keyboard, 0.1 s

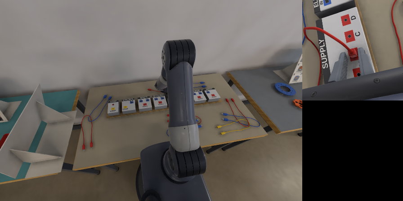R 199 689 520, 61 79 10, 17 0 -99, 23. Base. Head -10 54. Camera 770, 0 81 59, 100 0 0

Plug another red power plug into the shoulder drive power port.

> a2 r2
